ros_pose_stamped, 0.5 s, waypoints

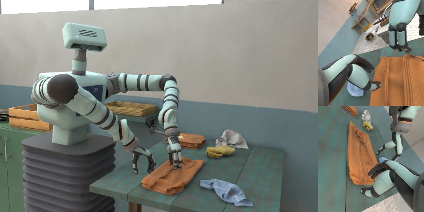R 438 -109 877, 0 0 -100, 68 73 0, 38, tips 13 14 104, 18 64 105, 3 64 105. L 533 -16 888, -1 1 -100, -72 69 1, 37, tips 12 -15 105, 18 -64 106, 4 -64 106. Base. Camera 944 -1110 1324, -40 90 -16, 91 41 3
right_pose: {position: {x: 0.4382, y: -0.1094, z: 0.8767}, orientation: {x: 0.367, y: 0.930, z: 0.001, w: 0.001}}
right_gripper: {position: 0.0376}
right_thumb: {thumb_x: 0.0126, thumb_y: 0.0142, thumb_z: 0.1043}
right_index: {index_x: 0.0180, index_y: 0.0643, index_z: 0.1054}
right_middle: {middle_x: 0.0032, middle_y: 0.0644, middle_z: 0.1052}
left_pose: {position: {x: 0.5328, y: -0.0157, z: 0.8880}, orientation: {x: 0.391, y: -0.920, z: -0.005, w: 0.003}}
left_gripper: {position: 0.0369}
left_thumb: {thumb_x: 0.0122, thumb_y: -0.0148, thumb_z: 0.1048}
left_index: {index_x: 0.0179, index_y: -0.0643, index_z: 0.1056}
left_middle: {middle_x: 0.0036, middle_y: -0.0644, middle_z: 0.1058}
base: {forward: 0.0000, left: 0.0000, turn_left: 0.000}

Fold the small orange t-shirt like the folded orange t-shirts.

right_pose: {position: {x: 0.4290, y: -0.1036, z: 0.8674}, orientation: {x: 0.301, y: 0.954, z: -0.001, w: 0.000}}
right_gripper: {position: 0.0379}
right_thumb: {thumb_x: 0.0127, thumb_y: 0.0142, thumb_z: 0.1044}
right_index: {index_x: 0.0176, index_y: 0.0647, index_z: 0.1055}
left_pose: {position: {x: 0.5668, y: -0.0907, z: 0.8673}, orientation: {x: 0.303, y: -0.953, z: -0.001, w: 0.000}}
left_gripper: {position: 0.0368}
left_thumb: {thumb_x: 0.0124, thumb_y: -0.0150, thumb_z: 0.1049}
left_index: {index_x: 0.0180, index_y: -0.0643, index_z: 0.1057}
left_middle: {middle_x: 0.0029, middle_y: -0.0648, middle_z: 0.1057}
base: {forward: 0.0001, left: 0.0000, turn_left: 0.000}
